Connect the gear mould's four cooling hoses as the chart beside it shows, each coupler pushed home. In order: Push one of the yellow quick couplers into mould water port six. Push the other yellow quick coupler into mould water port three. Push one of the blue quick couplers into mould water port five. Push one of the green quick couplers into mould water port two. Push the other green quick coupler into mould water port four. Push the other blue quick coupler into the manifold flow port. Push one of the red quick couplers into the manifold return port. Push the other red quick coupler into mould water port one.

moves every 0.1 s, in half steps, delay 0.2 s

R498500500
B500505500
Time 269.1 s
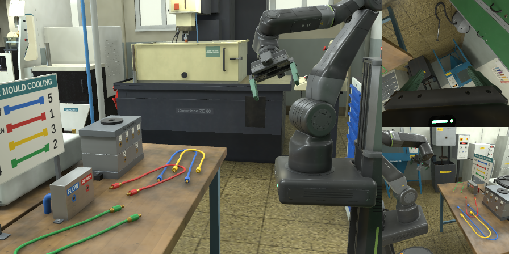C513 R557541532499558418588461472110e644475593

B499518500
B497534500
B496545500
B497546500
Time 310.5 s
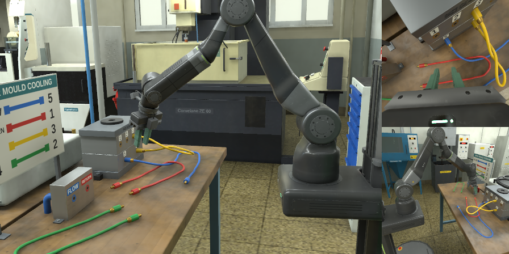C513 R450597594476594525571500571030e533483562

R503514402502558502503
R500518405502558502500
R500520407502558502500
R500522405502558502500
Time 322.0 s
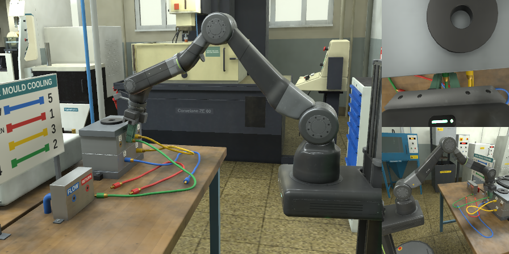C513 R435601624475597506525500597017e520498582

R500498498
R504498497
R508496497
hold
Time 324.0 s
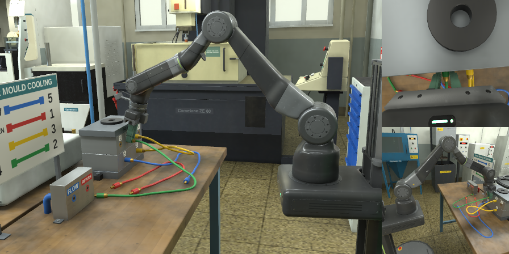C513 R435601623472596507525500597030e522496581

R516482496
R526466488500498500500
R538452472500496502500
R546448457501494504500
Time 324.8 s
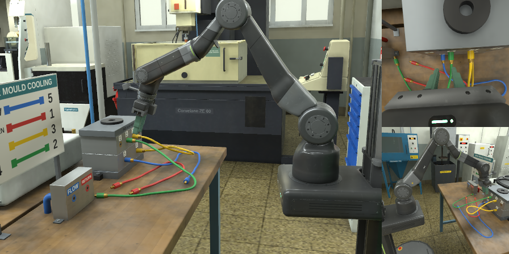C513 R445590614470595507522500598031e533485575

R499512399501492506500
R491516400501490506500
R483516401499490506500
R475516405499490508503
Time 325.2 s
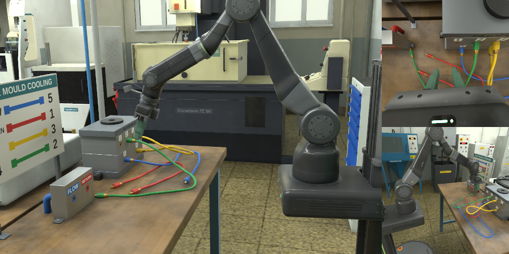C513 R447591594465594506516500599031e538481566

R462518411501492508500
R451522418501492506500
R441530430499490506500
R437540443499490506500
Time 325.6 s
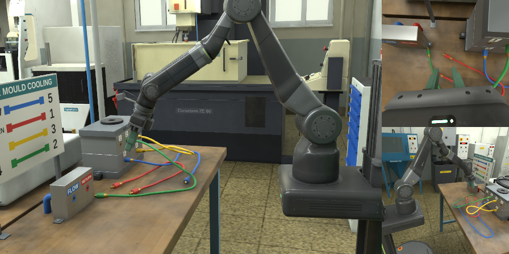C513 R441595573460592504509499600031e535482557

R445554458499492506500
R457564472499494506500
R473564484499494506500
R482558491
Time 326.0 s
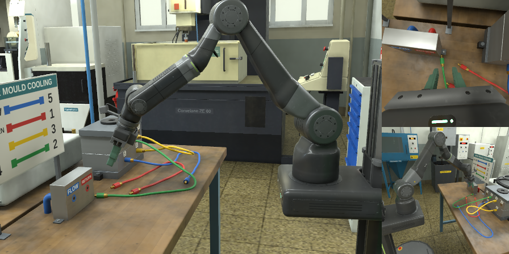C513 R428604560457590501503500600034e524491551

R490548498500498502500
R494536499500498502500
R498524500
R500514502
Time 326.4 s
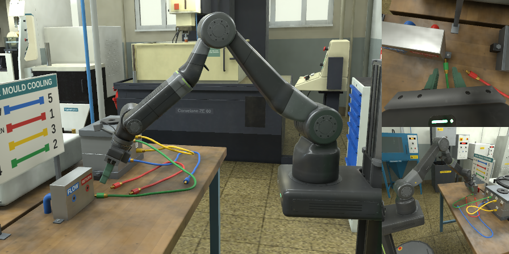C513 R423617558455589500500500600034e516499549

hold
hold
R502498500
hold
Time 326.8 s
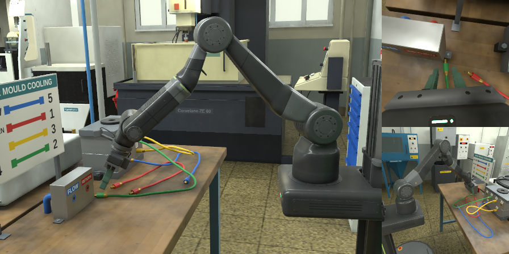C513 R423620558454589500499500600034e514502549

hold
R504498501
hold
R502498502
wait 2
R498514500500500502500
R494530501499502504500
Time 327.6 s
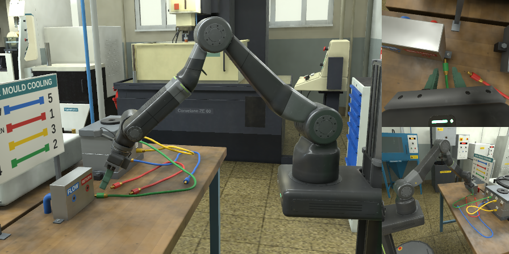C513 R423620558454589500499500600034e514502549

R492538501499502504500
R490534501501500504500
R494526501
R496516501
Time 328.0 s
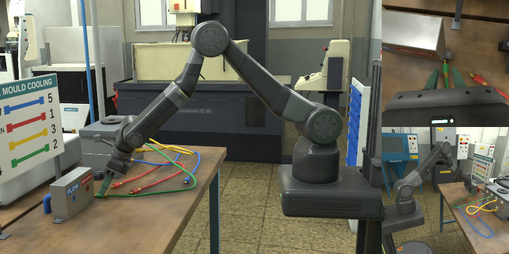C513 R422626558452588500500500600034e511505549

hold
hold
hold
R502500500500500500466
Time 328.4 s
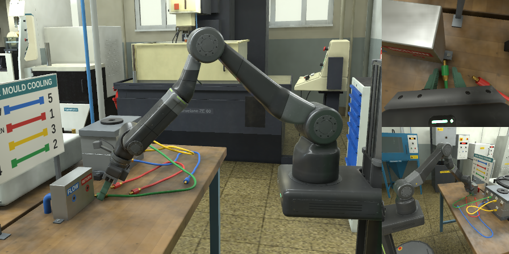C513 R420630558452588500500500600034e508509549

hold
hold
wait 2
R500500502
R510494500
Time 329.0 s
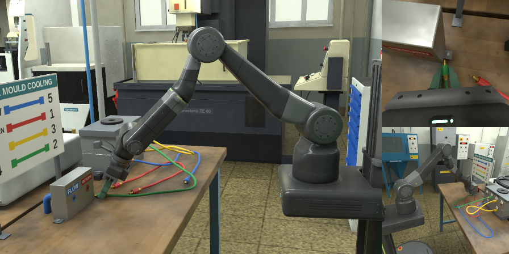C513 R420630558452588500500500600017e508509549

R524484500
R535458501
R533430501500502500500
R527408504500504500500
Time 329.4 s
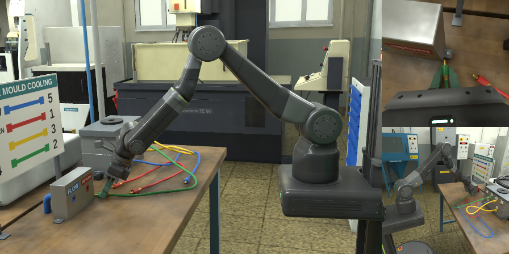C513 R423628558452588500500500600017e512504549

R520398509500506498500
R526400522500506498500
R540412540500506498500
R557430556500506498500
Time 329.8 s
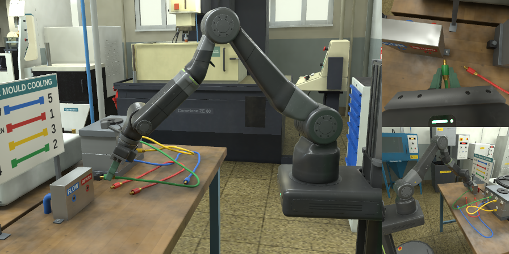C513 R428611559452588501502500600017e521494550

R567444567500508498500
R570458574500508500500
R567466579500506500500
R561472586500506498500
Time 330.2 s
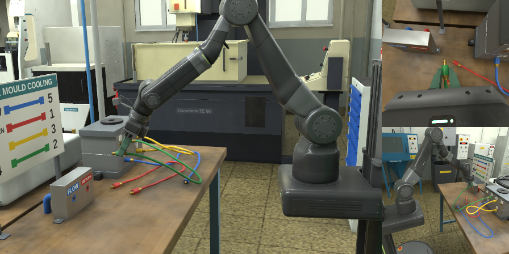C513 R441595572453588503508500600017e538480557

R556476591502508498500
R549480596502508498500
R543486599500508498500
R538490604500508498500
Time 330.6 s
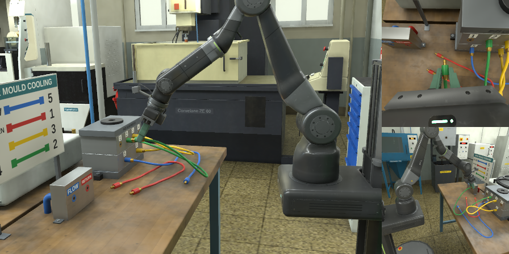C513 R452590588453588505512500599017e545476563

R532492604502506498500
R526496605502506498500
R522502606500508500500
R516508607500508500500
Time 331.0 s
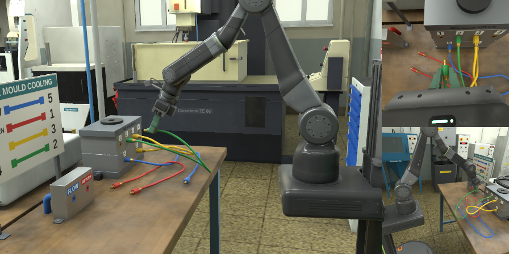C513 R459587609454589507517500599017e548475572

R510516606502506498500
R499524597502506498500
R485532585
R474534567500504500500
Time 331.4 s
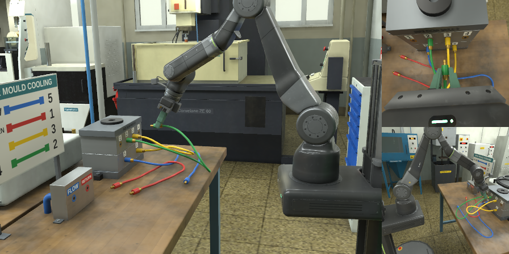C513 R462589632455589510522500598017e546478582

R465534548
R464528530
R468522517
R475516508
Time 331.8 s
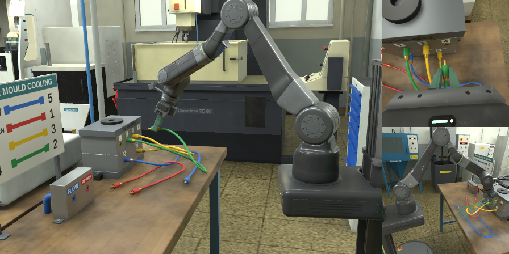C513 R457597648456589510524501597017e537487592

R484510502
R492502501
hold
hold
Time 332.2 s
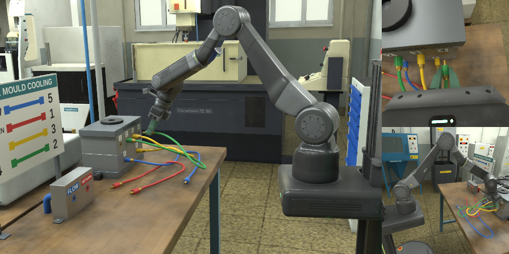C513 R451601651456589511525500597017e532492595

hold
hold
hold
R501498496
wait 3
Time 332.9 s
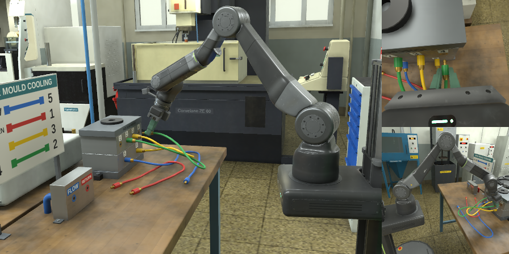C513 R451601651456589511524500597017e532492595

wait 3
R498498498502500502500
R494498499503500504500
R492498499501500504500
R492498501501500504500
R492498501
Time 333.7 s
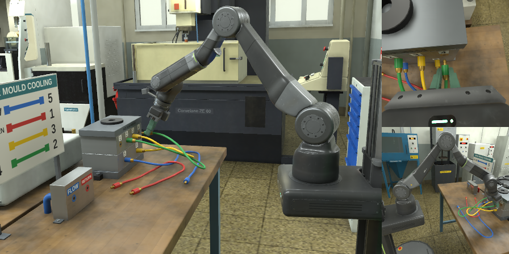C513 R450601651455589512525500597017e532492595

R492496501
R490496501
R490498501
R492498501
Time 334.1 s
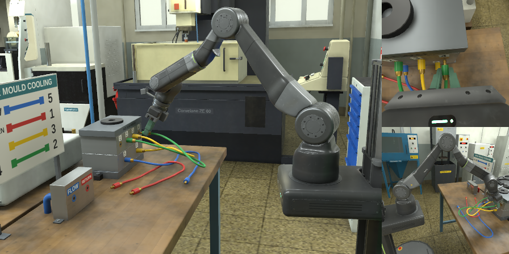C513 R448601651454588512525500597017e531493595

R492498501
R488500502
R488500502
R488500502
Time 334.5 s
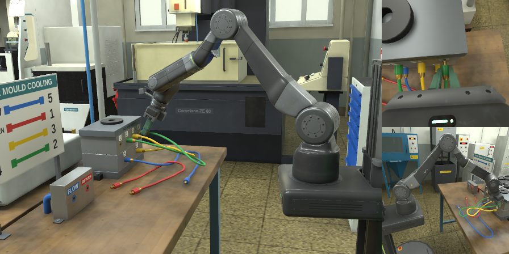C513 R446601652454588512525500597017e530494595

R486500502
R482500503
R480500503
R478500503
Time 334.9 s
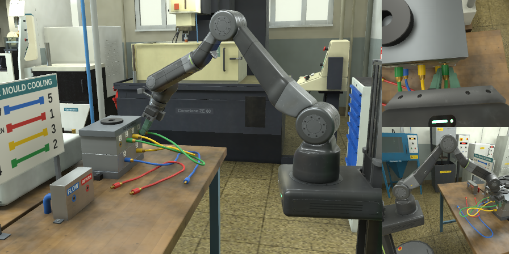C513 R445601652454588511525500597017e528496596

R480500503
R482500503
R488500502
R492500501
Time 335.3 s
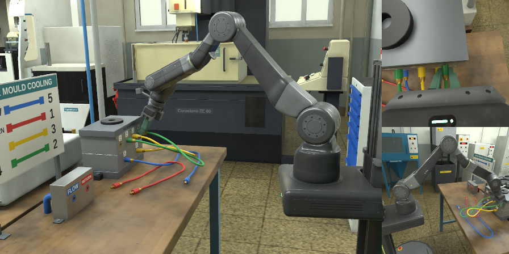C513 R444601652455589511525500597017e528496596

R496500499
R500500498
R503500495
R505500495
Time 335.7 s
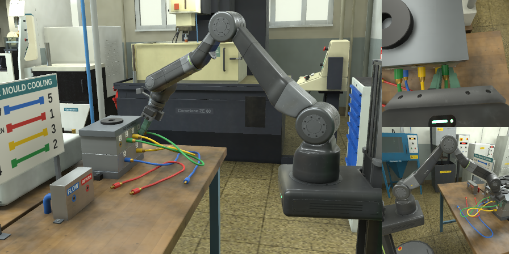C513 R444601652454588512525500597017e528496596

hold
hold
R504496497500500500500
hold
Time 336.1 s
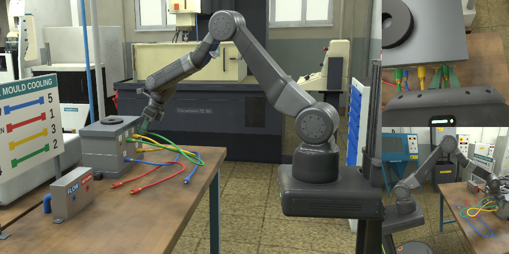C513 R444601652453588512525500597017e529495596

hold
hold
R504496497500500500513
hold
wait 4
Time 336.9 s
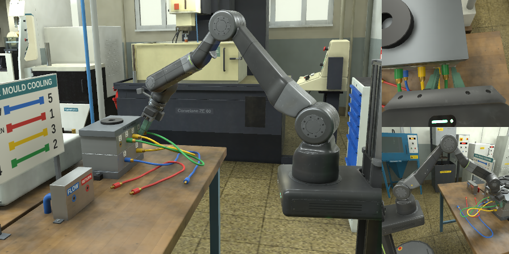C513 R444601652453588512525500597030e529495596

R504496497
R515482494500498500500
R528468486500494500500
R545456477500480500500
R559454465500466500500
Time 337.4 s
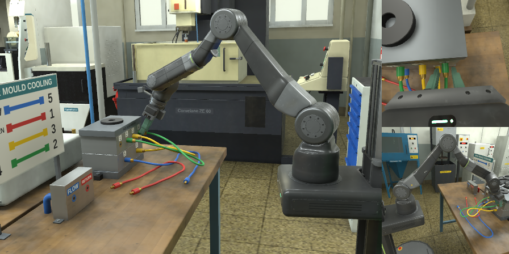C513 R446599652453588512524500597030e530494595

R575462450500456500500
R582476437500448498500
R576490426500444498500
R566500417500444498500
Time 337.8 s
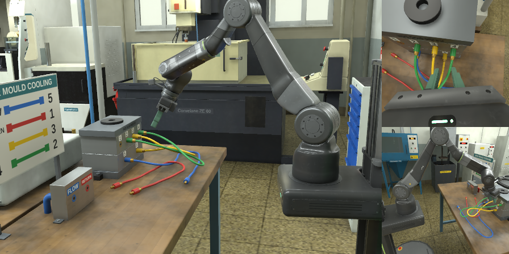C513 R461590642452588497493499600030e544482592

R560508414500444498500
R555512411500444498503
R553514411500444498500
R551516411500444498500
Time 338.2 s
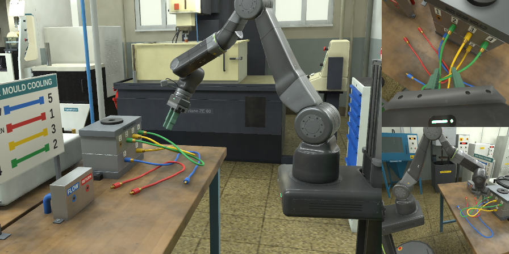C513 R473591627457588481458499591030e549479589

R549520412500444498500
R549524412500446498500
R546532416500448498500
R541544425500450498500
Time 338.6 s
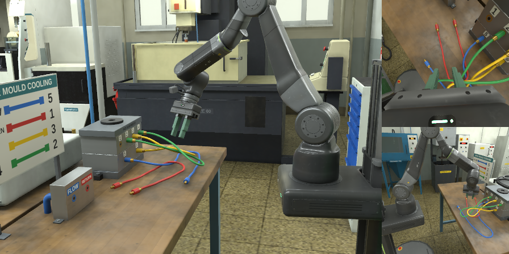C513 R483595608469589466426499567033e551476585

R530558443500456498500
R518566461500462500500
R510566474500466500500
R506558483502474500500
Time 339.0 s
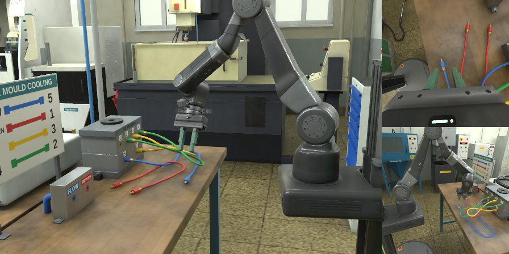C513 R491606594483589458407500538033e546478583

R502548488502486500500
R502536490500494500500
R503522495
R502512498
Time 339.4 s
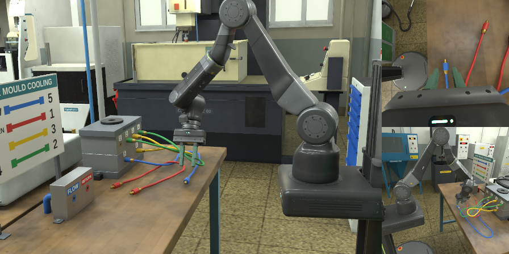C513 R491618591490589456403500522033e536485585

hold
hold
R502500500
hold
hold
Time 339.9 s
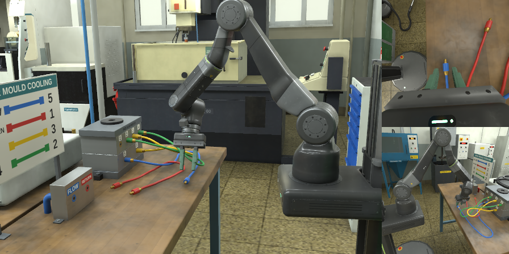C513 R491620590490589456402500522033e534487586

hold
R500498500
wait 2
R501516496498502500500
R499532492496502501500
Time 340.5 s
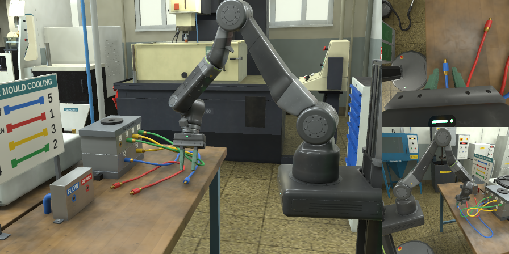C513 R491620590490589456402500522033e534487586

R497538490
R499534490498500502500
R500526490
R501516494
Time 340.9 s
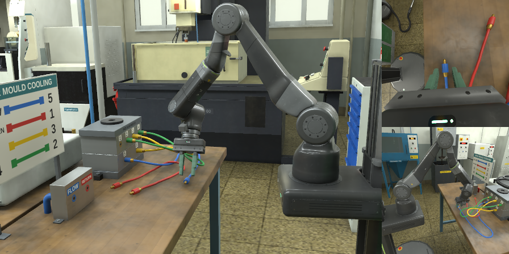C513 R491626589490588454403501523033e530491588

R499508496
hold
R502500498
R502500498500500500467
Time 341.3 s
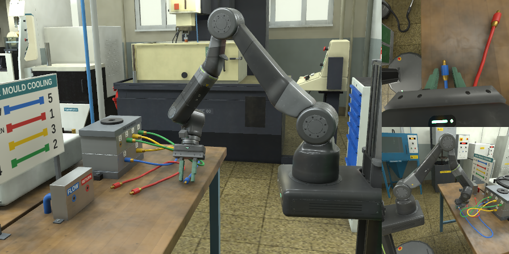C513 R490630588489588454403500523033e527494588

hold
hold
hold
hold
hold
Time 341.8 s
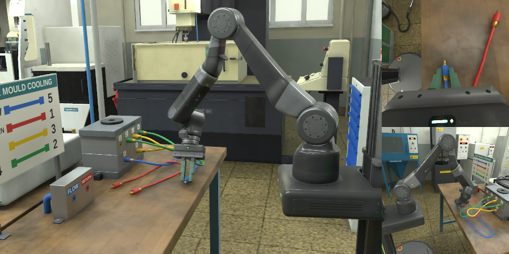C513 R490630588489588454403500523017e527494588

R502496500
R502480500
R502460500
R500434498502508500500
R495416497502516500500
